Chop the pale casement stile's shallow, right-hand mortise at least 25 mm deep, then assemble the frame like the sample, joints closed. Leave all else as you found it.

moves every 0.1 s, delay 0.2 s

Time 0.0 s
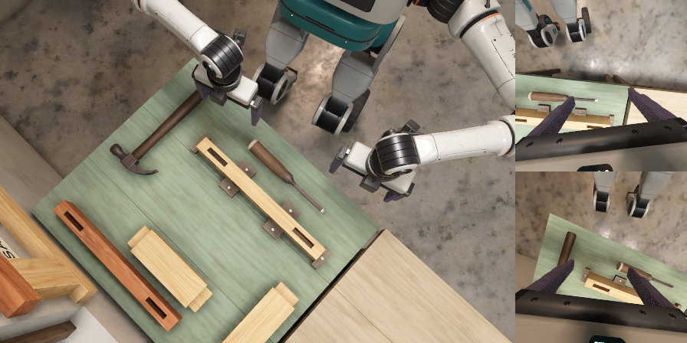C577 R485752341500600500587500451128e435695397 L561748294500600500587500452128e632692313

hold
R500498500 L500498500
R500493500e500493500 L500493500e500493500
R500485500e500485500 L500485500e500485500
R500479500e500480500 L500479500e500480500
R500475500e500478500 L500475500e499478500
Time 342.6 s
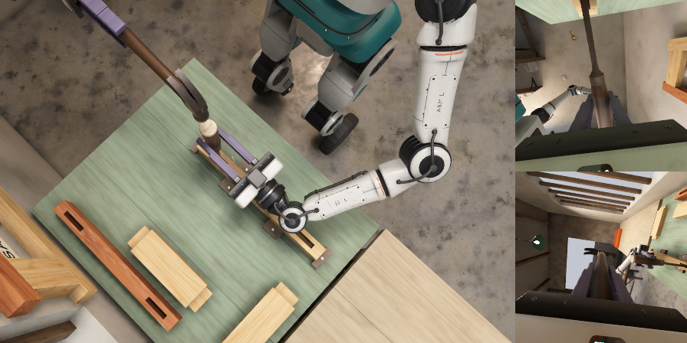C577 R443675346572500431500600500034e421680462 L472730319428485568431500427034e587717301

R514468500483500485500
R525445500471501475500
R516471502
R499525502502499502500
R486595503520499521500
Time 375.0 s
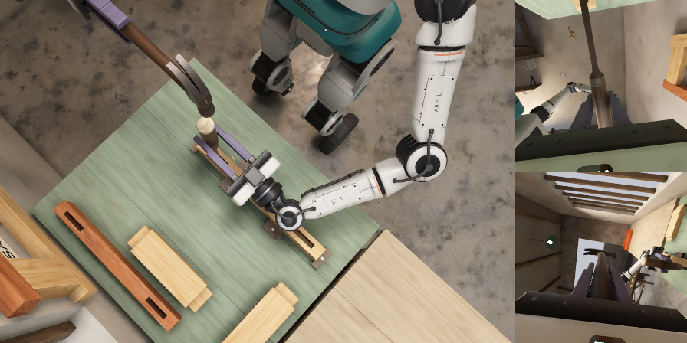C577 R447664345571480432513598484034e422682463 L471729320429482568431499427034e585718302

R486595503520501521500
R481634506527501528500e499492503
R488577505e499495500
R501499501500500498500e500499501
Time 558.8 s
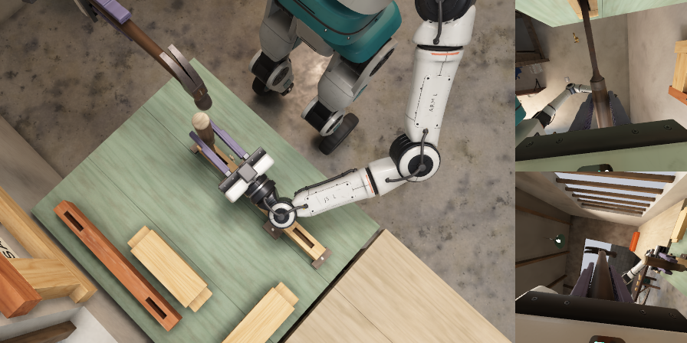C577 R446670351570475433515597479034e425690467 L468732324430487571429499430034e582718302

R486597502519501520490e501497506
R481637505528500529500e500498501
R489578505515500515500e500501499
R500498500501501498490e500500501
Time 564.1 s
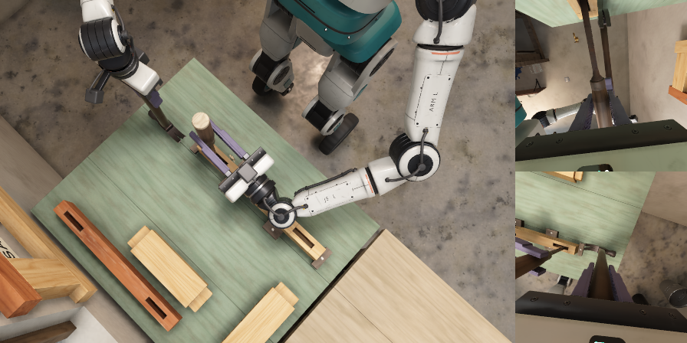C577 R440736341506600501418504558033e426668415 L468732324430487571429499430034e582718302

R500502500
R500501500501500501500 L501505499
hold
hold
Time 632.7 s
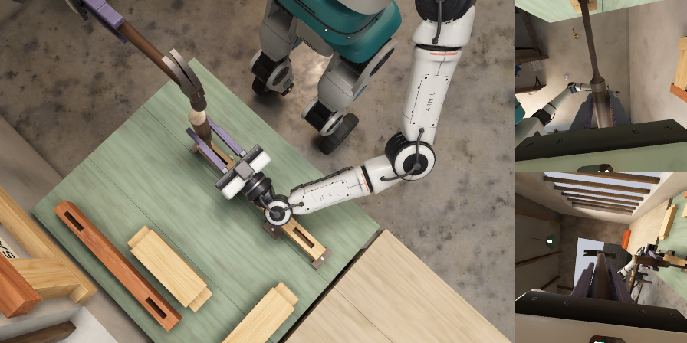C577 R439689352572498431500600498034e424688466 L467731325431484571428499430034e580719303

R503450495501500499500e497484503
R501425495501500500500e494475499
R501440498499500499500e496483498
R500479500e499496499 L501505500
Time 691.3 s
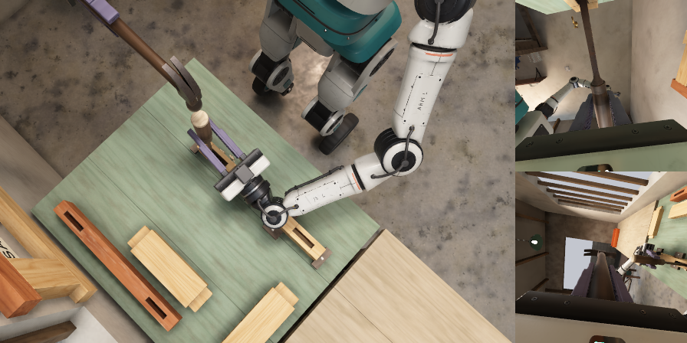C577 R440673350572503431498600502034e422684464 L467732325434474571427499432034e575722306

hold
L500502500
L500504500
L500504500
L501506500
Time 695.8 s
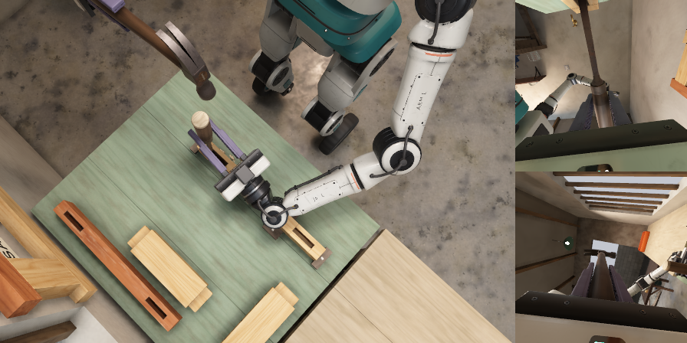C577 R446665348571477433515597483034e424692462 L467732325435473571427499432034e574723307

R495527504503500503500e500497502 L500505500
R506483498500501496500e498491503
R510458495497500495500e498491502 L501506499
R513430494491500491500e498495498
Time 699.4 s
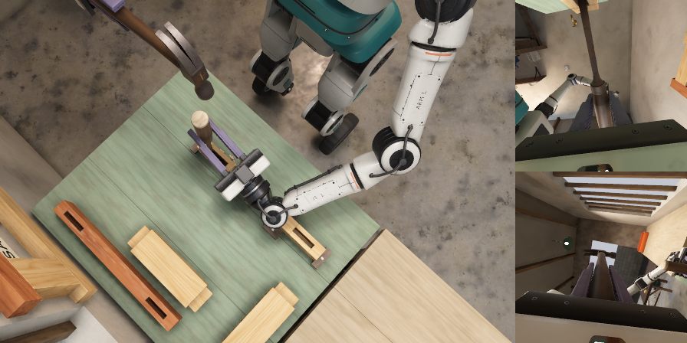C577 R447660348569471434520596479034e424691464 L467732325435472571427499432034e574723307

R475635508527501529500e500496504
R486577507515501514500e501501503
R501499501501500498500e501501502
R504452495500500498500e496486499
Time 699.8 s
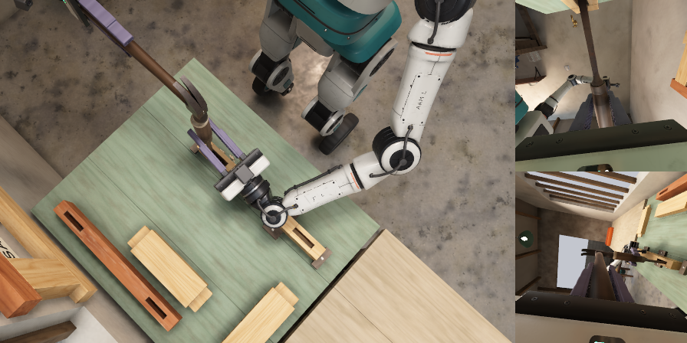C577 R440695351572505431494600502039e424689465 L467732325435473571427499432035e574723307

R502429494500500499500e493477496 L501507499
R501442497e495484495
R501478499e499496498 L501506500
Re500501499
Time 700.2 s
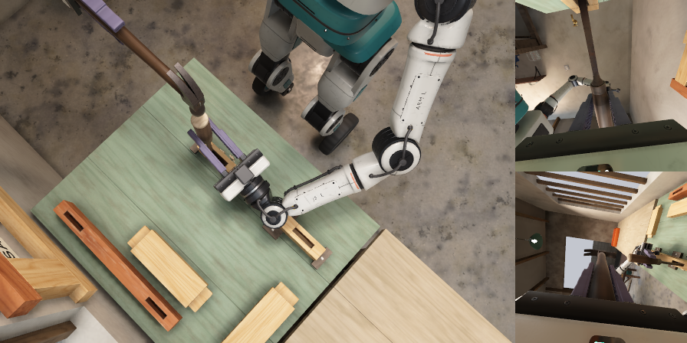C577 R441675350572503431498600501034e422684464 L467732325435472571427499432034e574723307

hold
R502492499494500494500
R514465495483500483500
R523443493475500475500
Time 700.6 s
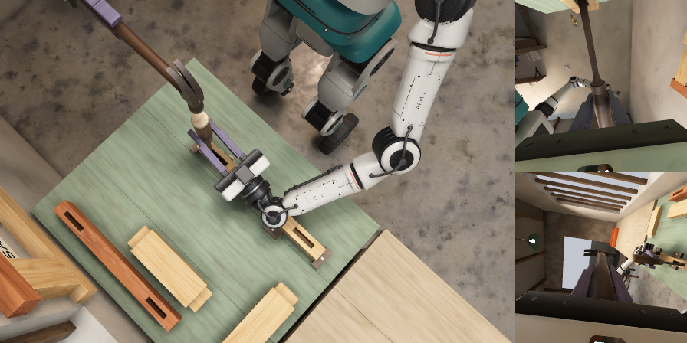C577 R441673349572502431499600501034e422684464 L467732325435472571427499432034e574723307

R514471497
R497524502502499502500
R482595506520500521500 L500507500
R474633511528501529500
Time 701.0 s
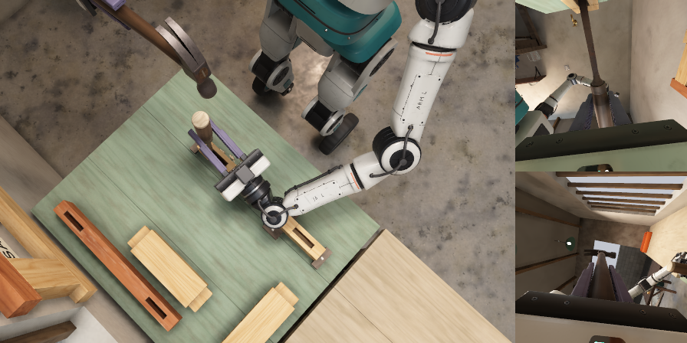C577 R447663347570474434518597481034e424692463 L467732325435472571427499432034e574723307

R485577508515500514500
R501499500501500499500
R509464496498501496500
R512445495493500492500 L501503500
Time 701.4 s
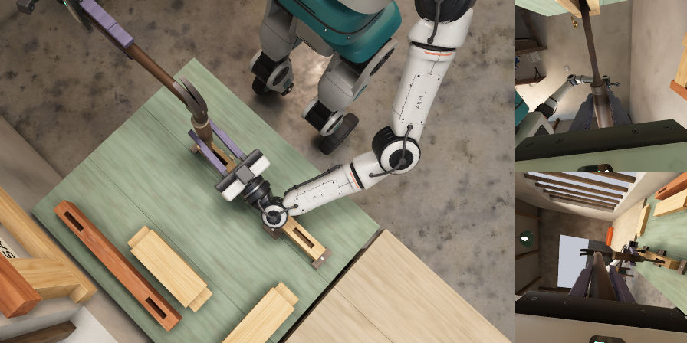C577 R441694350572503431497600502034e424691464 L467734325434474571427500432035e574723307

R515416494483500484500 L500504501
R516408494480500480500
R507452498489500488500
R496518502503499502500e500498503 L500505500
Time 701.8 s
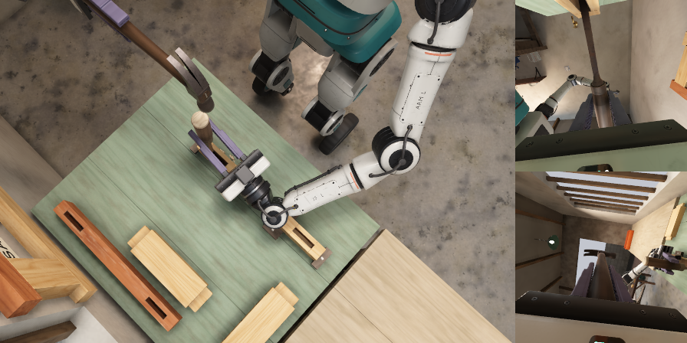C577 R446667348571482432512598486034e424691464 L467734325434473571427500432034e574723307

R481597505520500520500e499490508
R473634510527500529500
R485577508514500514500
R501499501501501498500
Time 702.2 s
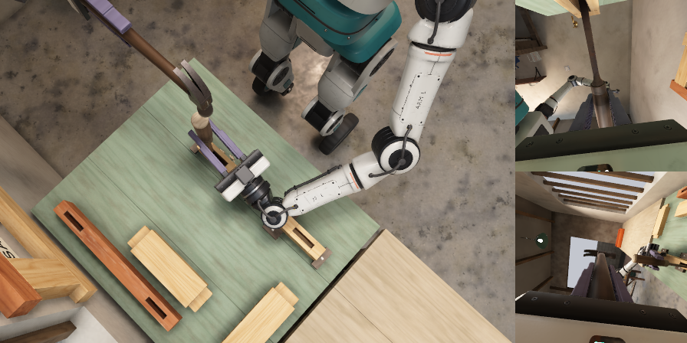C577 R441692350572509432492600505035e424688464 L467734325434473571427500432034e574723307

R505453495502501500500
R503428494500500500500
R501444498498500499500
R500479500
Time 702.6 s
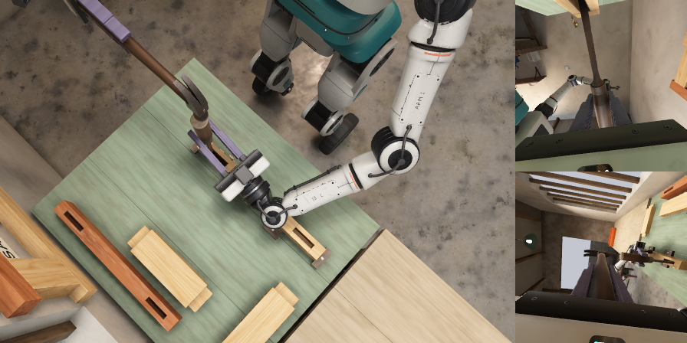C577 R441683349572504431497600503034e424689464 L467734325435473571427500432034e574723307

hold
R499495499497500496500
R500496499496500495500
hold
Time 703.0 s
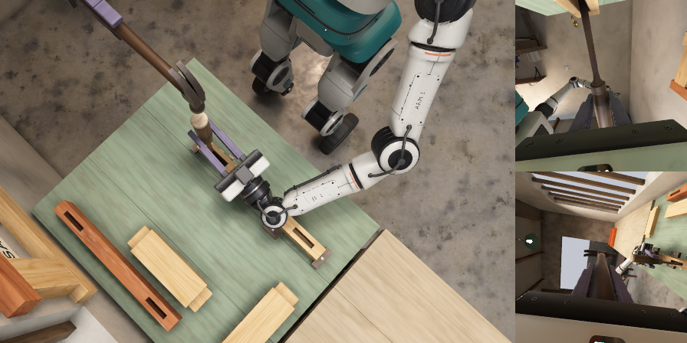C577 R441674349572506431496600504034e422684463 L467734325435473571427500432034e574723307

R500497500
L500499500500500500500
R500497500497500497500 L500495500499500500500
L501491500
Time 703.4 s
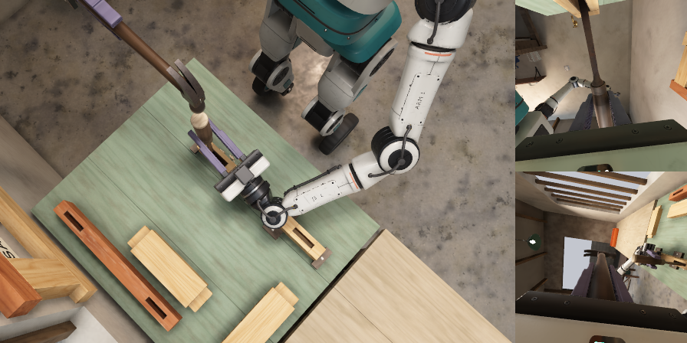C577 R441674349572504431497600503034e422685463 L467734325435473571427500432034e574723307

L501490500
L501494500501500501500
L500498500
L500502501501500501500
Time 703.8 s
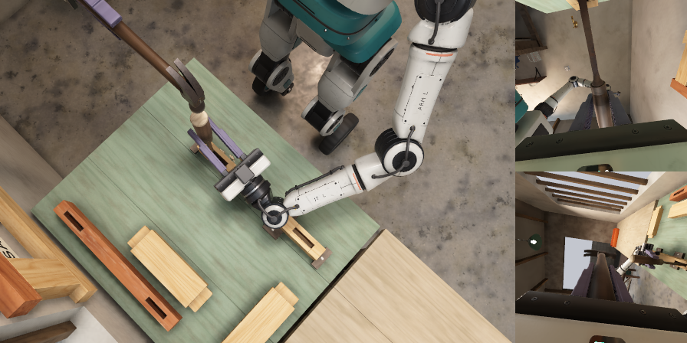C577 R441674349572503431498600502034e423685463 L467731325434474571427499432034e576722306

hold
hold
hold
L499501501
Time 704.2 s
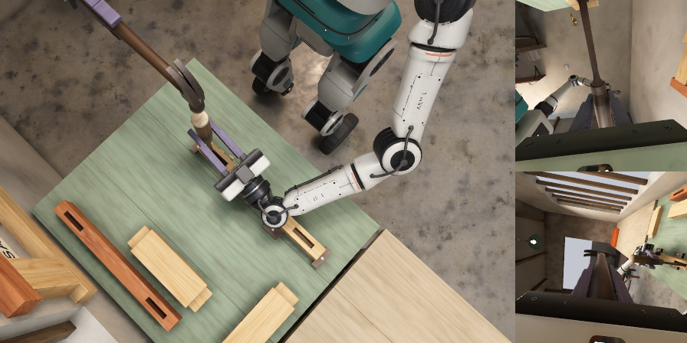C577 R441674349572503431498600502034e423685463 L467731325435472570427499432034e575723307

L499502502
L499503502
L499504501
L500504501
L500504501
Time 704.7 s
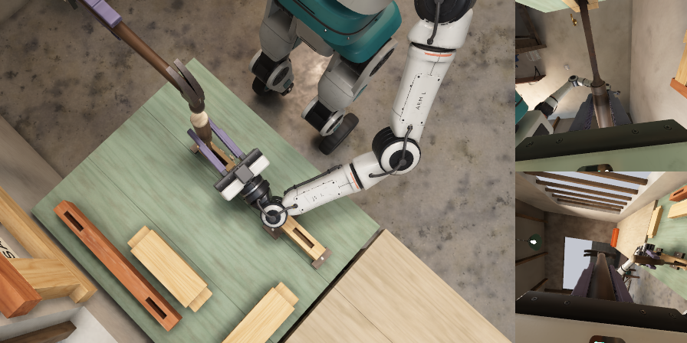C577 R441674349572503431498600502034e423685463 L467732325435472570427499432034e574723307

hold
hold
L500502500
hold
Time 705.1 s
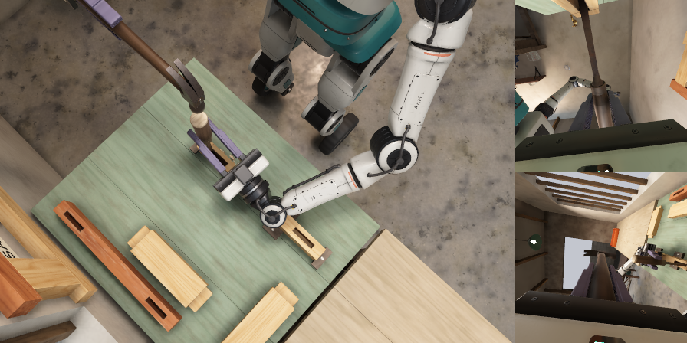C577 R441674349572503431498600502034e423685463 L467734325435472570427499432034e573723308

hold
R498499502500500500500 L501499500
R495501505503500503500 L501495500
R491502509507500508500 L501488500
R489503512511500512500 L502482499
R486504514513500514500 L505478496
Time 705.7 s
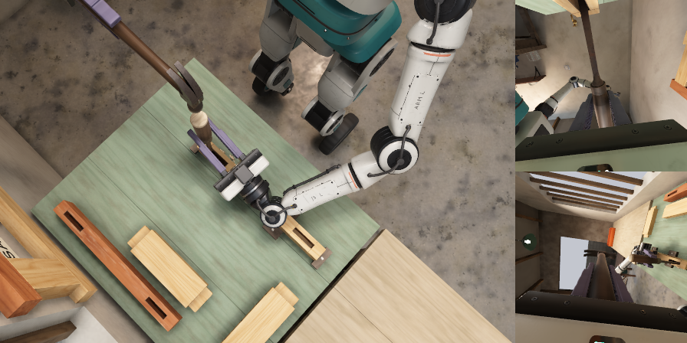C577 R440675350572510431493600507034e422683464 L467733325435472570427499432034e574723307

R484505515513500514500 L509477492499500500500
R484506515514500514500 L513481490496500497500
R485507514514500514500 L515487489493500493500
R490513507513501514500 L516497492487499487500
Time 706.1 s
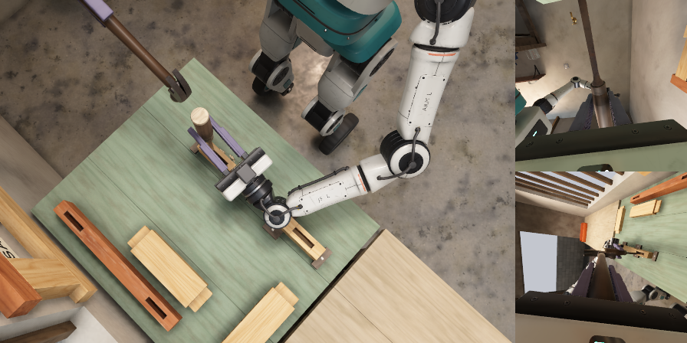C577 R433678356565544438468590530034e421674462 L469725323435473571427499432034e579720304

R496523499513501515500 L516506495482499482500
R504534490513500514500 L516511496480499480500
R510542482512499513500 L516513496479499479500
R513547479513499514500 L516513496478499479500
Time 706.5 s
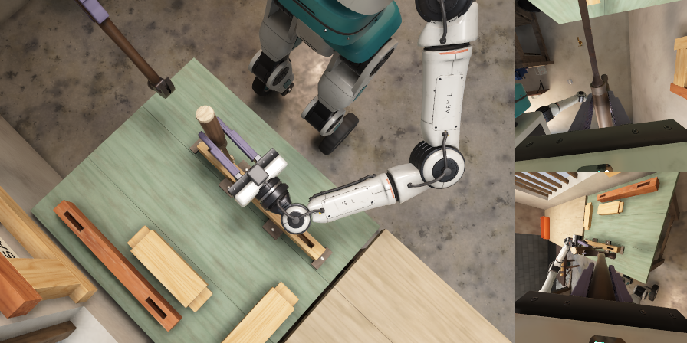C577 R428688359545577455444564554034e419666453 L477724320431505572428500431034e594704294

R514546478513500514500e500493459 L517513495478499479500
R514545478513500514500e504494455 L519515495479498479500e504465491
R513545479512500514500 L521518494480498479500e501474493
R512545481512500513500 L525527494482499481500
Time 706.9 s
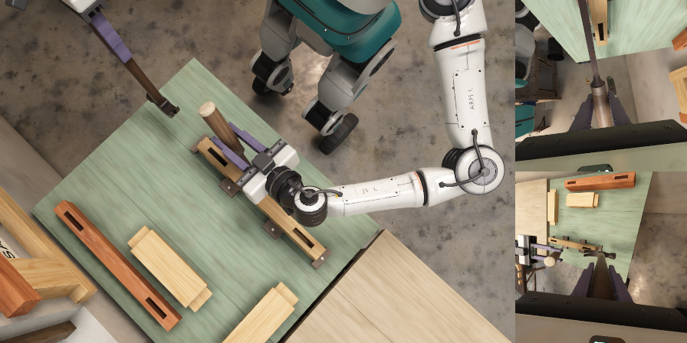C577 R433706351527592473433538564034e419665441 L483729318437545563429500429034e599690290

R510540482510500512500 L529535494485500482500
R507536489507500508500 L534546495487500483500
R504529494503500504500 L535550495488501485500
R502521498 L535549496489501486500
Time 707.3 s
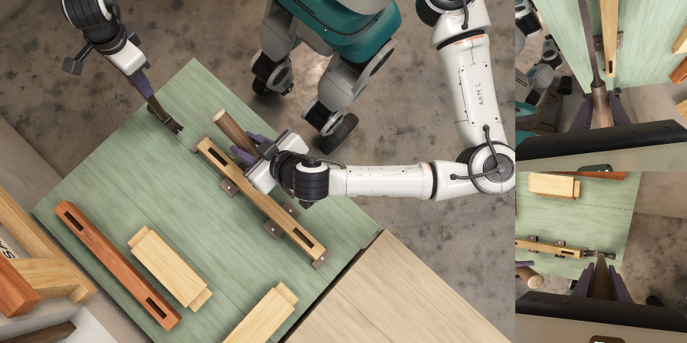C577 R438727342505600492428509568034e423665421 L494741315454576545431501428034e599682288

R501514500 L533545496490501486500
R500507501 L525534497493500489500
R500505501503500503520 L516522498495500493500
L508510499
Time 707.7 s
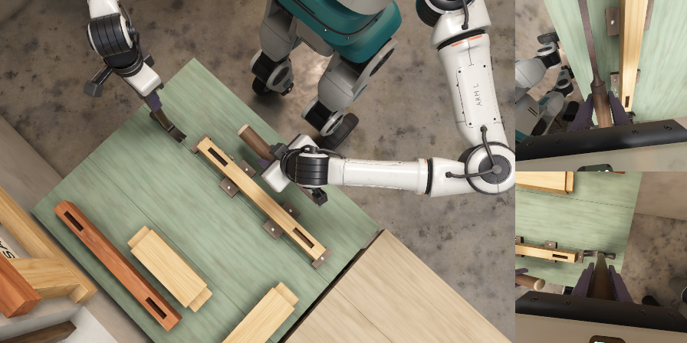C577 R439738340502600495427505569034e424670418 L509763313473591531430504428034e600684288

L502503500
hold
hold
hold
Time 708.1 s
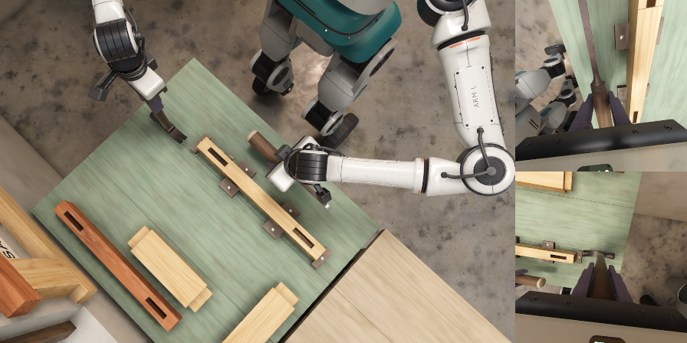C577 R440739340499600497427502568046e425669416 L513769313479594527431505428034e599685288

hold
hold
hold
hold
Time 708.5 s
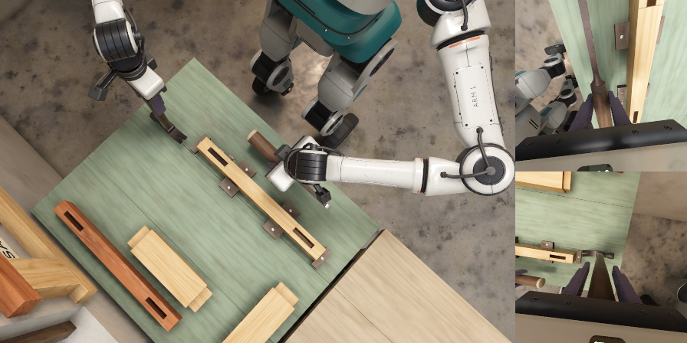C577 R440739340499600497427501569054e425669416 L513769313479594527431505428034e599685288

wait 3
R500501501502500498500 L499504499500500499500
R500500501504500496500 L500510500
R500497500507500493500 L500517500
R501494499510500491500 L500522500
R502493498512500489500 L500524500e493508501
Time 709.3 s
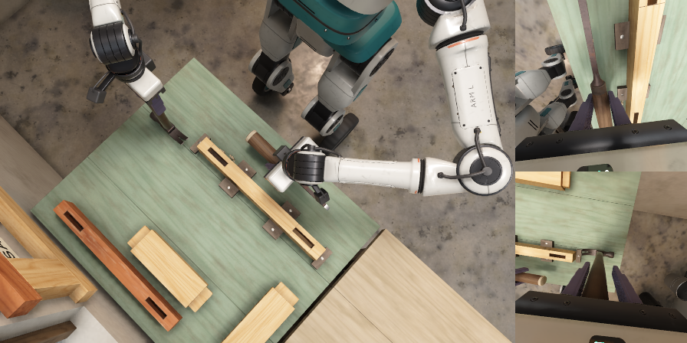C577 R439739340502600500427501569054e426670414 L513771313480594528431506428034e598686288

R502493498512500489500 L500523499499500500500e492505500
R501492499511500490500 L500518499e494507501
R501492499511500491500 L500512500e497506501
R501494499508501493500 L501507500
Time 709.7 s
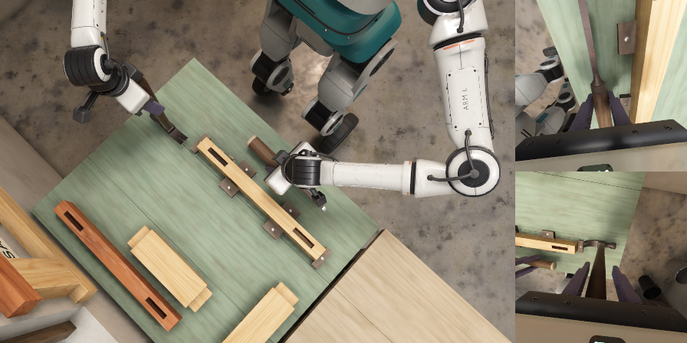C577 R440736339517597517427501569054e432670403 L513782313480594527431506428034e596689289

R500497499505501496500 L501503499
R499498500503500498500 L500501500
L500500500500500499500
hold
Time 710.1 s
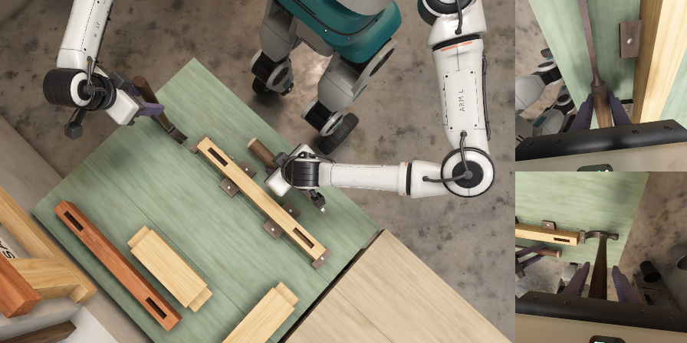C577 R441733339528591529428500569054e441670392 L513786312480594527431506428034e595691289

R499500500499500501460 L500499500500500500518
R499500500499500500460
R500500500500500500460
R500500500500500500460
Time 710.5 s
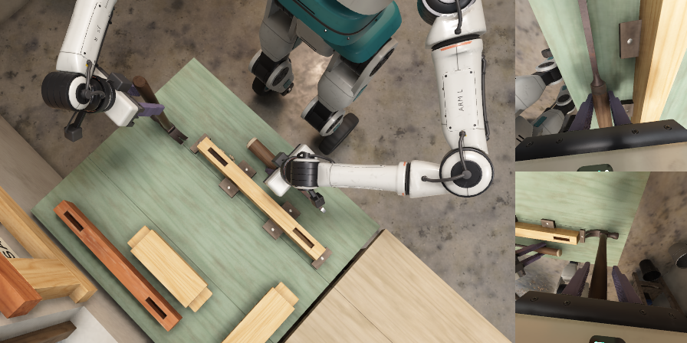C577 R440733339528591529428500569054e442670392 L513786313480594527431506428034e595691289

R500500500500500500490
R500500500500500500490
R501500501500500500490
R504501504500500501500 L500499500
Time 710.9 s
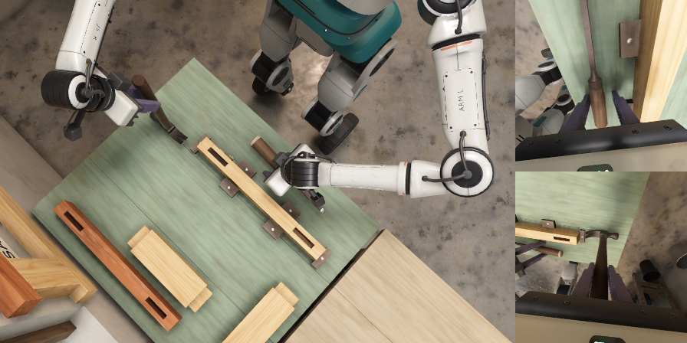C577 R440733339529591529428501569032e442670391 L513785313480594527431506428052e595691289

R508501509499500501500 L500496500
R515503517498500502500 L500493500
R521505523497500503500 L500490500
R525508527497501503500 L500489500
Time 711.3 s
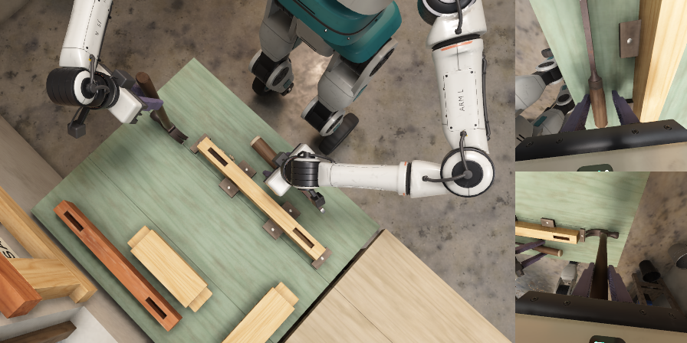C577 R443733342527592528428500569032e435670399 L513784313480594527431506428052e595691289

R525512528497501503500 L500489500
R525516527497500503500 L499488500
R524520526497500503500 L499488500
R521525524496500504500 L499488500
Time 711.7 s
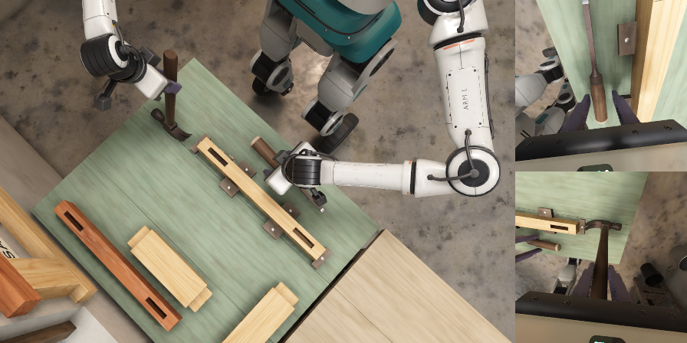C577 R453735352522595523428500569032e428671411 L513780313480594527431506428052e596689289

R517529520496500504500 L500489500
R509535512496500504500 L499489499
R504538506496500504500 L499489499
R498537500496500504500 L500488500
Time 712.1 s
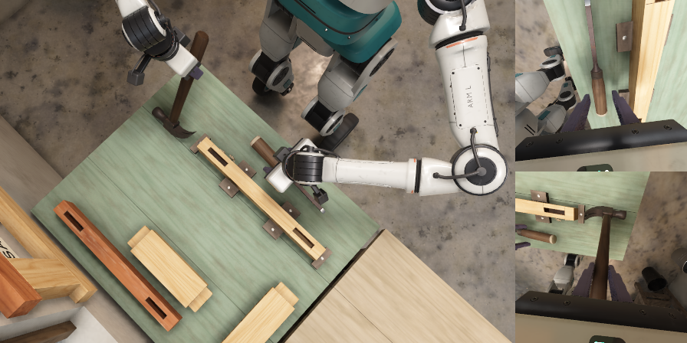C577 R464745363516598516428500569032e423677422 L513774313480594527431506428052e598687288

R493537495496500505500 L500488501
R489538491496501505500 L500488500
R488536490496501504500 L500488499
R488532490497500503500e504510495 L500488500
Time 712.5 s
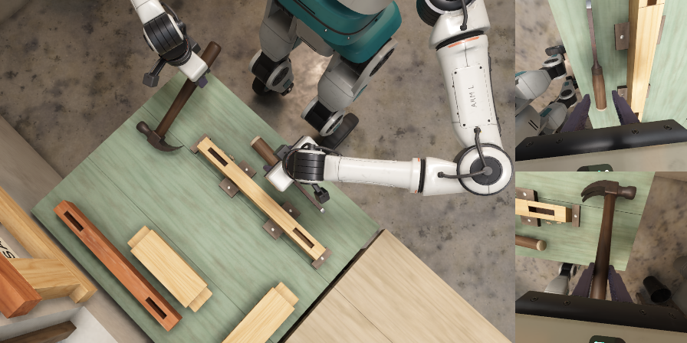C577 R463760363510599510427500569032e423682423 L513769313480594527431506428052e598685288

R488528490498500503500 L500489501
R488524489498500503500 L499489500
R490521490498500502500 L499488500
R490519491498501502500 L500488500
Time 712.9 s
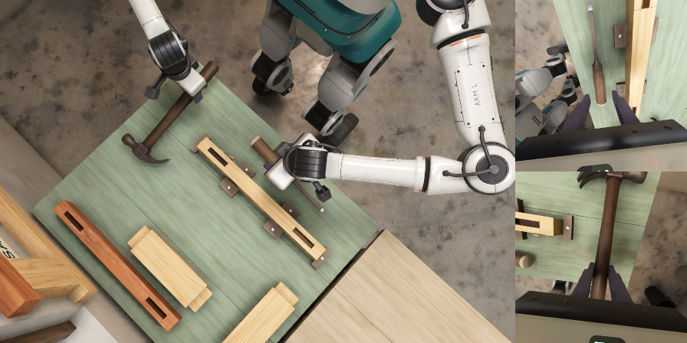C577 R458775359505600504428500569032e425687422 L513764313480594527431506428052e599683288

R490518491498501502500 L500490500
R492515493499500502500 L500493500
R494510495 L500495500
R498505498
